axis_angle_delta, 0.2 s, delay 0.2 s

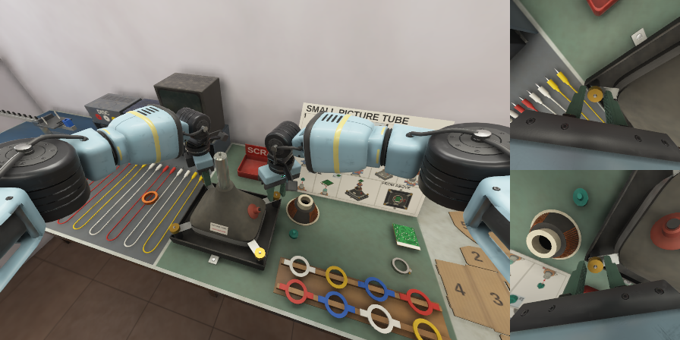R 585 -70 68, -1 1 -100, -43 90 1, 33. L 656 162 70, 0 1 -100, -91 -42 -1, 33. Base. Head 0 44. Camera 196 -1 554, 72 0 -70, -1 -100 0

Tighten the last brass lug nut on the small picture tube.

right position: 0.0 0.1 0.0; rotation: -0.01 0.00 1.00 10.4; gripper: 1.5
left position: 0.0 0.0 -0.1; rotation: -0.04 0.00 1.00 9.9; gripper: 1.3
base: 0.0 0.0 0.0
